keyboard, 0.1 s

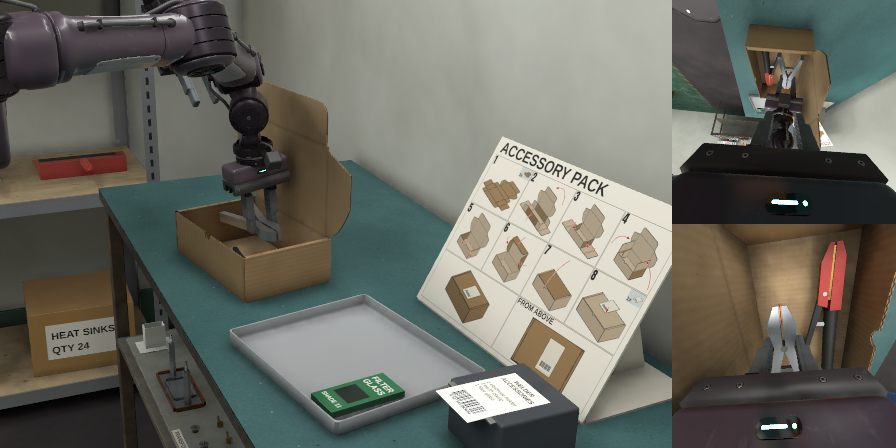R -127 585 1568, 8 100 5, -83 10 -55, 30. L -240 389 1709, 41 70 -58, 83 -3 55, 30. Base. Camera 660, 0 35 94, 100 -1 0

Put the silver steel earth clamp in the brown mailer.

R> f13 x30
